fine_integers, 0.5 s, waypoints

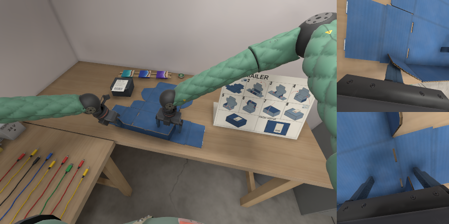R 596 17 15, 0 0 -100, -28 -96 0, 109. L 601 287 31, 21 -31 -93, -33 -91 23, 0. Base. Head 2 48. Camera 136 6 657, 67 2 -75, 3 -100 0
59574,1672,1464,-31096,4423,41,10870,60106,28670,3120,28016,-4429,3795,0,0,0,0,342,8371

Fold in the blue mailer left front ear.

59588,1663,-263,-31094,4400,102,10970,62147,21819,3029,28028,-4411,3809,29,9,-2,0,364,8356
